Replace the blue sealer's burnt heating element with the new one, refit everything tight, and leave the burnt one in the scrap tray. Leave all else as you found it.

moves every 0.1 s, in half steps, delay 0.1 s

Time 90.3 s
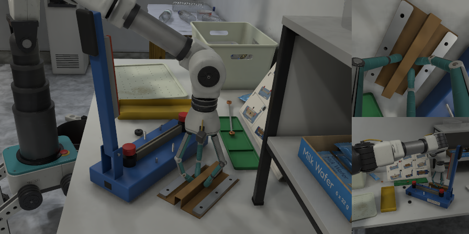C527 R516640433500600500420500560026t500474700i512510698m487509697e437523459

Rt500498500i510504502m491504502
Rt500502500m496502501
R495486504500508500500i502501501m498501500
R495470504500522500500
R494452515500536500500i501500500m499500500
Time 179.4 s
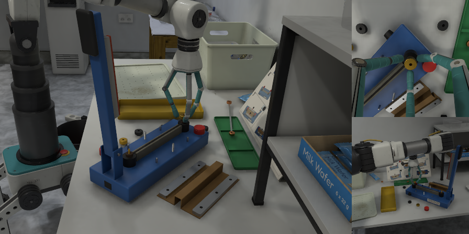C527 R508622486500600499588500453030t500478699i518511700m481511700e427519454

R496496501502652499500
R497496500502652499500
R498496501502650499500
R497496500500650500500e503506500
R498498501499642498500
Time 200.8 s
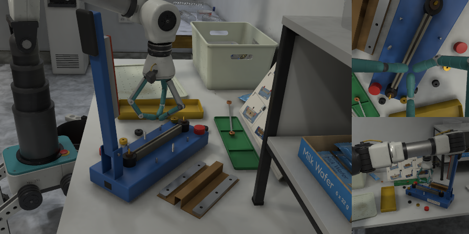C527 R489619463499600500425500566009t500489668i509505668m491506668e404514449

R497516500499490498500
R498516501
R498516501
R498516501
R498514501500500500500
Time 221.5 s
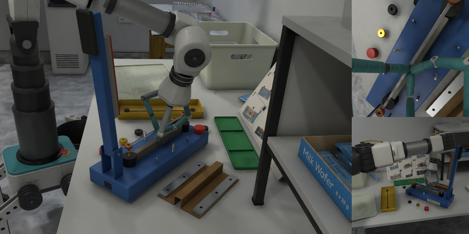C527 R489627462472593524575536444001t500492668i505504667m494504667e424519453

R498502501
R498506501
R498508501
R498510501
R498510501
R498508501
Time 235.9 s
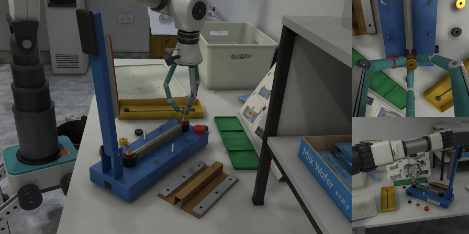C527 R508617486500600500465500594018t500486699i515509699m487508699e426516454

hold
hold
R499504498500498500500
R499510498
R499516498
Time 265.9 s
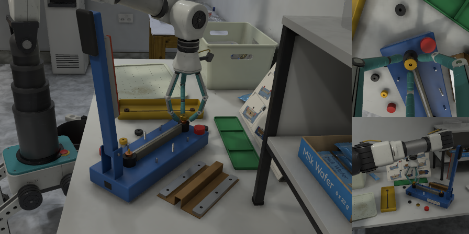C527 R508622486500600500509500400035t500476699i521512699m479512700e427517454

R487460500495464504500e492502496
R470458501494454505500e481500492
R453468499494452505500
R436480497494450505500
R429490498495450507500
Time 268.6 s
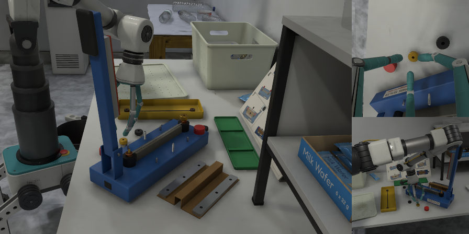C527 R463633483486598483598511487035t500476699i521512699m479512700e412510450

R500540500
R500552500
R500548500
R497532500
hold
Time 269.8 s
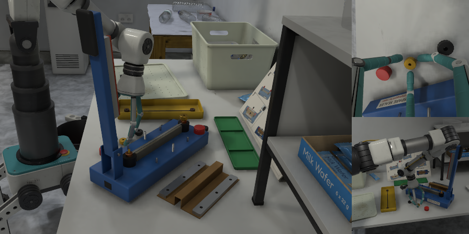C527 R463642483487597482598511486033t500477699i519511699m480511700e418512452

Rt500506500i496498500m505497500
Rt500506500i496498500m505497500
Rt500501500i500501500m501500500
Rt500504498i495497498m506497498
Rt500509496i490494496m511494495
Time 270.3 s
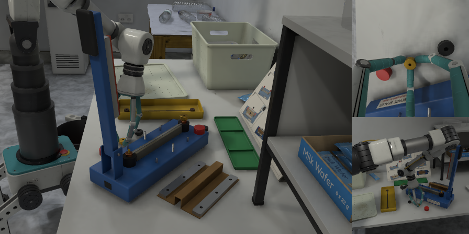C527 R463642483486597481598511486021t500483700i515509700m486508700e418512452

Rt500512496i486492495m515491494
Rt500510497i486492495
Rm513491495
hold
hold
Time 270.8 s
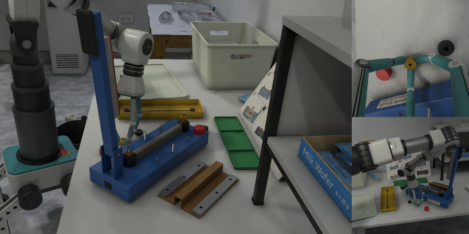C527 R463643483486597481598511486019t500485699i514508699m487508699e418512452

R499472498500490500500
R499446496500480500500
R500410484500472500500e439470488
R502388470500470500500e423464488
R507386445500468500500e414462489
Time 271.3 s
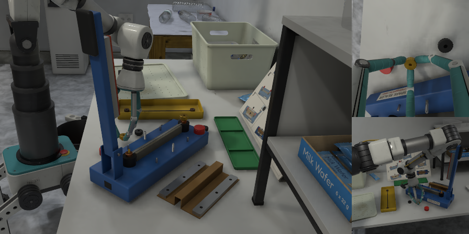C527 R464636482488597481599511494019t500485699i514508699m487508699e414510451

R513398420500468500500e418460494
R518420395498468501500e428464497
R523436379498470501500e438470499
R527452371498478501500e457480501
R528468366e472490500
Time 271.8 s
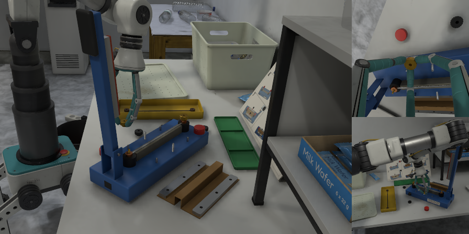C527 R467618467492597479598511516019t500485699i514508699m487508699e398502450

R528486366
R526504376
R518508411
R508506450
hold
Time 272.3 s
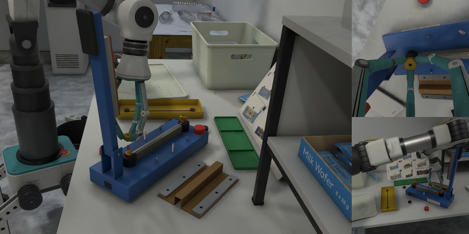C527 R472616442493597478597512521019t500485699i514508699m487508699e395501450

hold
R498496501499500498500
hold
R500502503
R498510504
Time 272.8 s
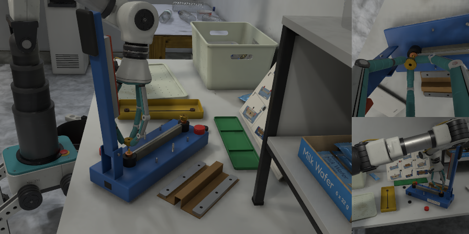C527 R472616439493597478597511521019t500485699i514508699m487508699e395501450

R500516503
R500516503
R498516501
R498514501502500499500
R497514500i486492495m514492495
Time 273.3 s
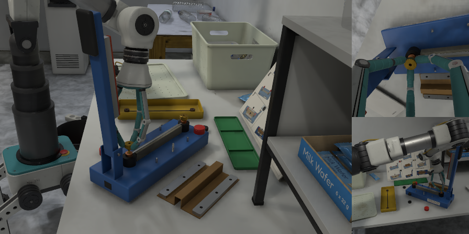C527 R473619439493597478597511521019t500485699i514508699m487508699e397501450

R498512501
hold
hold
hold
R500500503500514500500e512514498
R500500503500530500500
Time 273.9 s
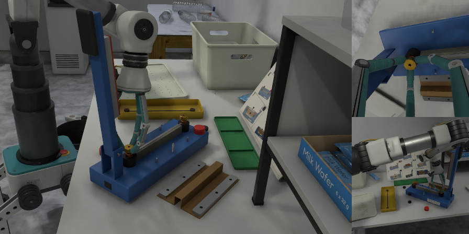C527 R473621439494597478597511521019t500484699i514508699m487508699e397502450

R501500502500544500500
R501500502500550500500
R501498502500552500500
R501498502500552500500e523518500
R501498502500552500500
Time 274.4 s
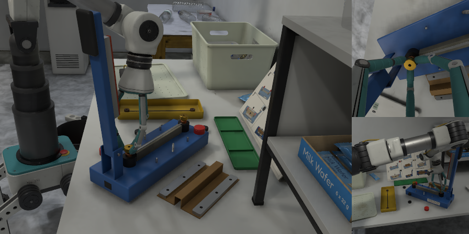C527 R473621439489597481599511496019t500484699i514508699m486508699e400504449

R501500502500552500500
R500500500500552500500
R500500500499548498500
R500500503492536499500
R499500506483520501500
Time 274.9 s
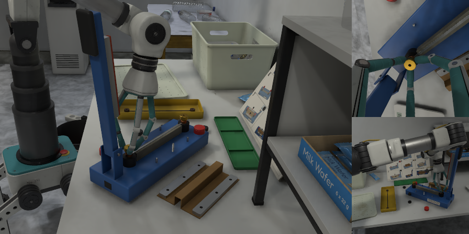C527 R473622439483598486592510462019t500484699i514508699m486508699e403506449

R499500508477506503500
R500500510473506501500
R499500508474538493500e521512501
R499500506474578480500
R500500503473610470500t500509497i488494496m515491493
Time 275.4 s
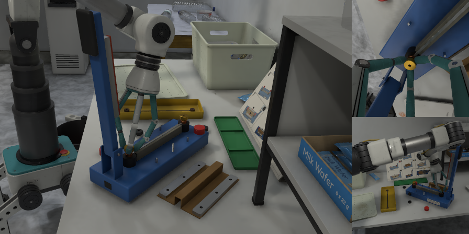C527 R473621439481595475586504450019t500484699i513508698m486509700e406506450

R498500501474624465500
R498498501473630463500e502514499
R498498501471630461500
R498498501471632461500
R498498501471632461500e504516499
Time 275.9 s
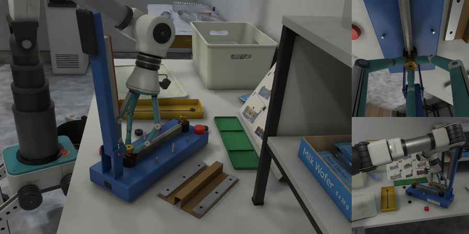C527 R473622439480594473523478405019t500485698i514508699m486510700e406508450

R498498501473632463500t500508498i486494495m515488493
R498498501474626465500
R498498501481592474500e502512499
R498498501487554484500
Ri484495494m513488494
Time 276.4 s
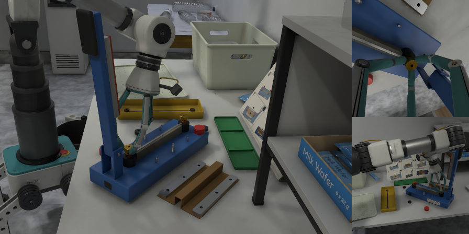C527 R473622439480594473440467427019t500485699i515508699m487510699e405509449

R498496501
hold
hold
R498496501500496500500t500504499i492497498m507494498
R498496501503486503500t500501500i500499500m501500500
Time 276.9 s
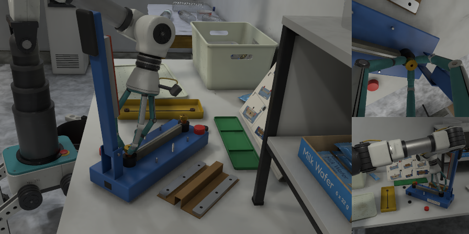C527 R473622439480594473432467434019t500485699i514508699m487509699e405510449

R498496501511450514500t500499500i501500500m499501500
R498496501519412526500t500498500i501501500m499501500e508498501
R498494501523380535500t500498500i502501500m499501500
R498494501526366538500t500498500i502501500m498501500
R498494501527360540500m498501499e510492502
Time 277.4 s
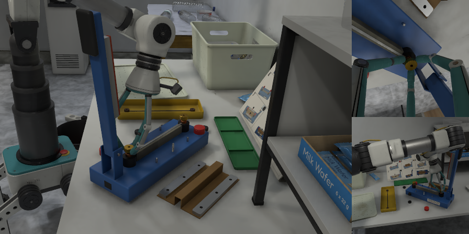C527 R473622439480594473465468412024t500482699i516510700m484511700e405509449

R497496503530358540500
R497496503530358540500t500498500i501501500m499500500
R498496501530358540500m499500501e510494502
R498496501528358541500
R498498501528358541500t500499500m499500500
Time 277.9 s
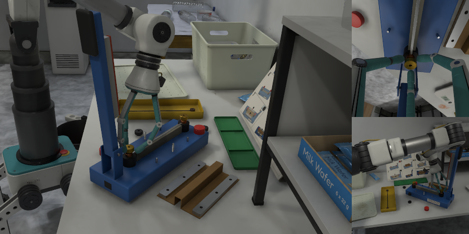C527 R473621439481594473558489420029t500479699i518511700m482511699e406506450

R498498501528358541500e513496503
R498498501528358541500
R498498501528358541500
R498498501528358541500e510498502
R498496501530360540500
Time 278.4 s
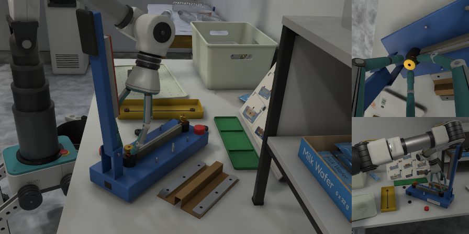C527 R473621439481594473598521503031t500478699i519511700m481511699e407505450

R497496503528360541500
R496496501528358541500e510496502
R498498501528358541500
R500496500530358540500
R498498501530358540500e510498502
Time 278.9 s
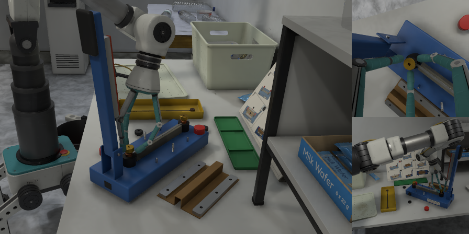C527 R473621439480594473545533583031t500478699i519511700m481511699e408503451

R498496501530358540500
R497498503528358541500
R498496501528358541500e513498503
R498498501528358541500
R498498501530358540500
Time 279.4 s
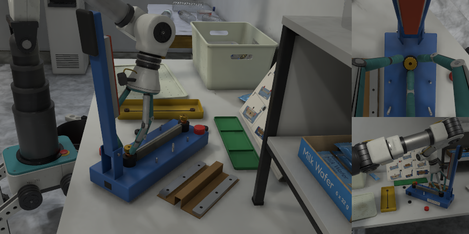C527 R473621439480594473449514585031t500478699i519511700m481511699e409501451

R497500500530358540500e510498502
R498500501530358540500
R498500501527366537500
R498500501520400528500
hold
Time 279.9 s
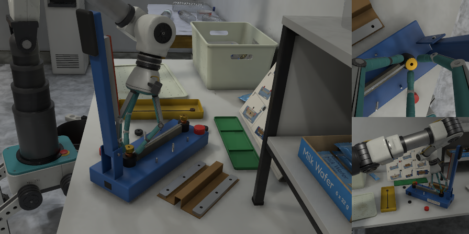C527 R473622439480594473402481507031t500478699i519511700m481511699e411500452

hold
hold
hold
hold
Rt500504500i495497500m504497500
hold
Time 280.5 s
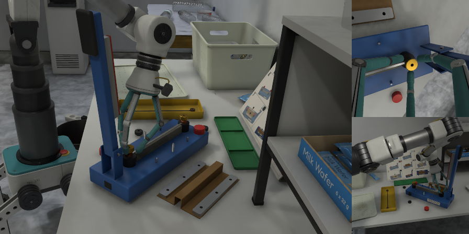C527 R473622439480594473405475481031t500478699i519511700m481511699e411499452

Rt500504500i495497500m504497500
Rt500504500i499499499m504497500
Rt500504500m501500500
Rt500501500i496498499m502499499
Rt500504498i490494497m508496497
Rt500508497i485491495m513492495
Rt500507498i488493496m511494497
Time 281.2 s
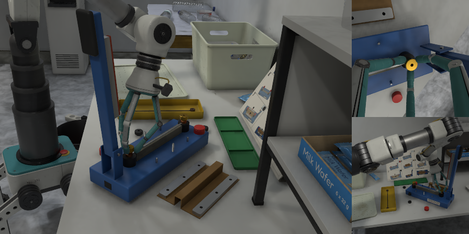C527 R473622439480594473405475482020t500484699i515508700m486508699e411499452

hold
R497496503495522494500i488494496e500512497
R497496503488564482500m510494496
R496496501479604471500
R496498501473628463500e500512497
R498498501471638461500
R498498501470642460500i487497496m508493497
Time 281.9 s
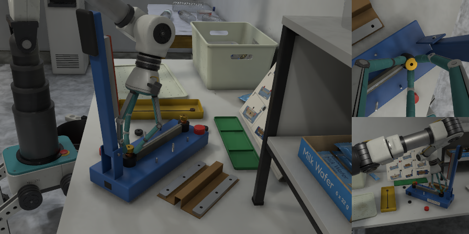C527 R473622439480594473404487525020t500484699i515507700m487509699e410500452

R498496501472642459500e500514497
R498498501469642458500
R498498501469642458500
R498498501470644460500t500508497i486496495e500514497
R498498501472644459500m508493497
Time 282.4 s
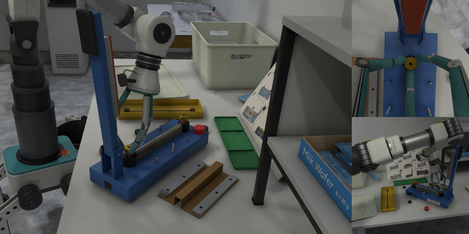C527 R473622439481594473466520592020t500484699i515508700m486508699e409502451

R497498500472644459500t500509497i487496496
R497498500470642460500t500509497i489497497m507494498e500514497
R498498501470642460500
R498496501469642458500
R498496501469644458500i491495498m509494497e500514497
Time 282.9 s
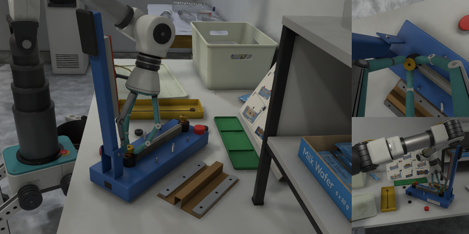C527 R473622439480594473561533572020t500483699i513509699m485508699e408504451

R498496501469644458500
R498498501472644459500
R498498501472642459500e500518497
R498496501472642459500t500507498i490494496
R498496501469642458500
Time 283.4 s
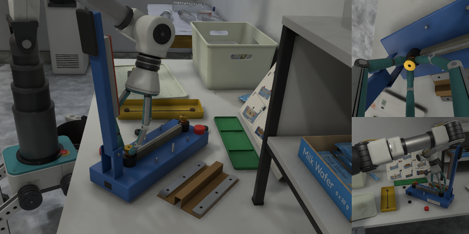C527 R473622439480594473597515483019t500484699i514509700m486508700e407505450

R498496501469644458500
R500496503469644458500e502514499
R498496501470644457500
R498496501470642457500
R498496501472642459500e497516497
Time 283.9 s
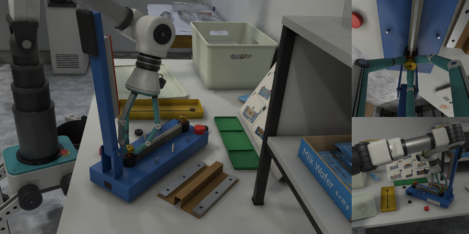C527 R473622439480594473540483410020t500484699i514508700m486508700e406507450

R498496501470642460500i489496497m509492496
R498498501470644460500
R498498501475620466500e502516499
R498498501484580477500t500508498i489495496m511492496
hold
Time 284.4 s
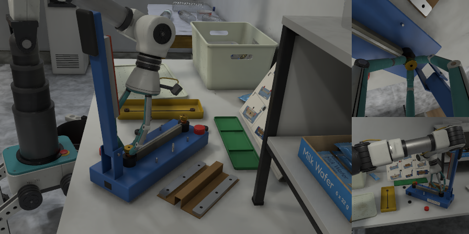C527 R473622439480594473446467422019t500484699i514508700m486508700e405509449

R497496503496514495500i488494495m511491495
hold
Ri487494495
hold
R498498501t500506498i490495496m508494497
R498498501500496500500t500502499i497498499m503498499
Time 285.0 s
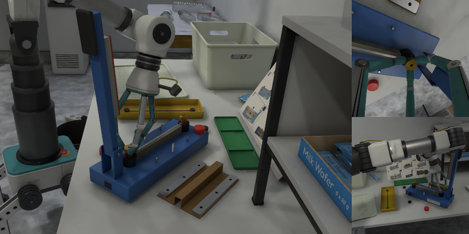C527 R473622439481594473432467434019t500484699i514508700m486508699e405510449

R498496501501486504500t500499500i501500500m499500500
R498496501508450514500t500499500i501501500m499500500
R498494501517412525500t500498500i502501500m499501500
R498494501525380534500t500498500i502501500m498501500e510492502
R498492501527366540500t500497500i503502500m497502500
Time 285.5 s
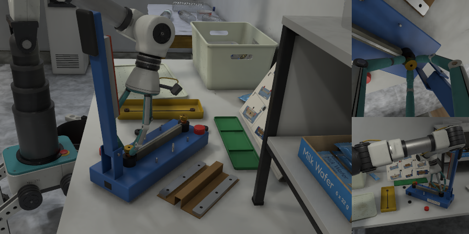C527 R473622439481594473456467416024t500481699i516509700m484509700e405509449

R498494501528360541500e508498501
R498496501528358541500i502501499
R497498503530358540500
R497498503530358540500t500499501
R498498501528358541500e510496502
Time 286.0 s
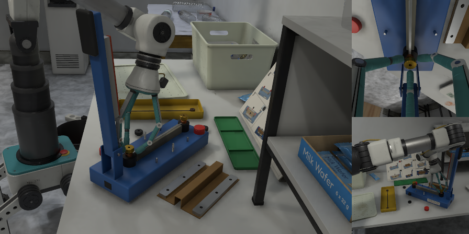C527 R473621439481594473550486415030t500479699i519511700m481511700e406507450

R498496501528358541500
R498498501528358541500
R498496501528360541500
R498498501530360540500e513496503
R498496501530358540500
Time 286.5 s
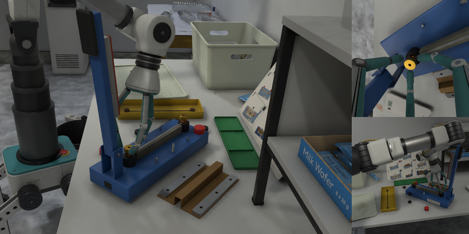C527 R473621439480594473598518493031t500478700i519511700m481511700e407505450

R498498501530358540500
R496496501528358541500e510498502
R497498503528358541500
R498498501528358541500
R498496501528358541500e510498502
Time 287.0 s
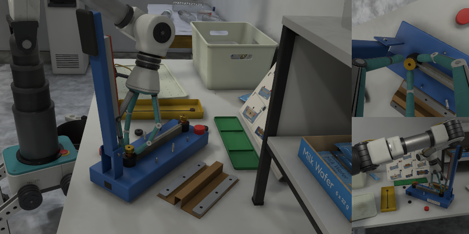C527 R473621439480594473553533578031t500478700i519511700m481511700e408503451

R498496501530358540500
R498496501530358540500
R498498501530358540500
R498498501527358540500e510496502
R498498501529358539500
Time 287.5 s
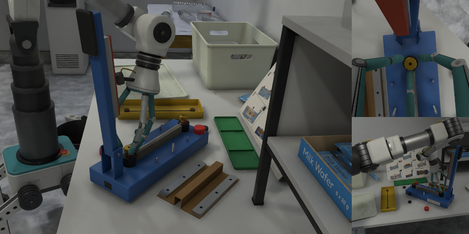C527 R473621439480594473458517589031t500478700i519511700m481511700e409502451

R498498501530358540500
R496500501528358541500e513498503
R498500501528358541500
R498502501526366538500e511504501
R498500501520402528500
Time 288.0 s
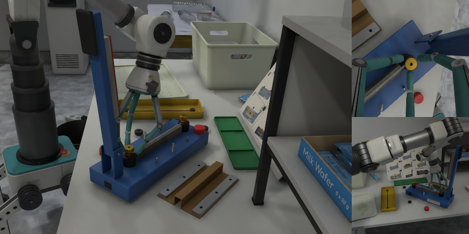C527 R473622439480594473403484516031t500478700i519511700m481511700e410500452

R498498501513442516500
hold
hold
hold
hold
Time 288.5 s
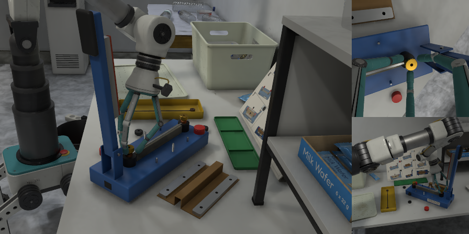C527 R473622439481594473405475481031t500478700i519511700m481511700e411500452

hold
Rt500506500i496498500m505498500
hold
R497498503t500506500i496498500m505498500
Rt500501500i496497500m505497500
Rt500502499i499499499m501499499
Rt500506498i494497498m506496498
Rt500511497i489494496m511494496
Rt500513496i485492495m514491495
R497496500495524494500
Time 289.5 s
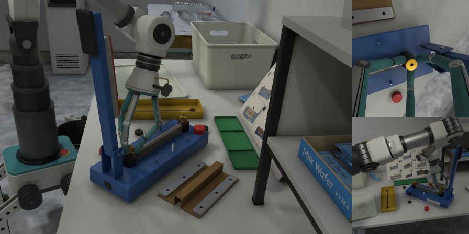C527 R473622439481594473405475481020t500484700i515509699m486508700e410500452

R497496500486564483500
R496496501479604471500e504510499
R496498501473628463500
R496498501470638460500e500514497
R496498501470642460500
